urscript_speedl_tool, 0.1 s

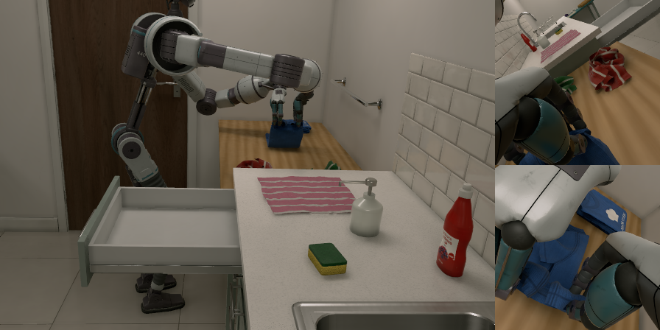R 278 553 2238, 1 99 -17, -3 17 99, 4, tips 23 47 152, 30 71 154, 6 71 153. L 167 552 2235, 2 98 -21, -4 21 98, 3, tips 22 -49 151, 30 -72 154, 6 -72 153. Base. Camera 1503, 2 33 94, 100 -5 0

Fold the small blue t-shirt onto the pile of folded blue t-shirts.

speedl(in_tool([0.005, 0.108, -0.057, 0.15, 0.00, 0.00]), a=5) # right
rq_move(255) # right
set_thumb([0.000, 0.000, 0.000]) # right
set_index([0.000, 0.000, 0.000]) # right
set_middle([0.000, 0.000, 0.000]) # right
speedl(in_tool([0.008, 0.103, -0.063, 0.18, 0.07, -0.02]), a=5) # left
rq_move(255) # left
set_thumb([0.000, 0.000, 0.000]) # left
set_index([0.000, 0.000, 0.000]) # left
set_middle([0.000, 0.000, 0.000]) # left
set_base([0.000, 0.000, 0.00])
